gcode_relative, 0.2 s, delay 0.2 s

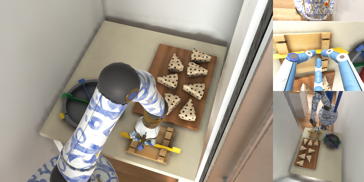R 361 -113 56, -1 21 -98, 52 83 18, 15, tips 0 -16 146, 14 8 147, -14 8 146. Base. Camera -169 -293 1167, 54 20 -82, 30 -95 -3

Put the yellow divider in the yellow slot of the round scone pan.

G91 G1 X0.0 Y-0.2 Z-6.2 A0.0 B-0.2 C0.0 S16.1
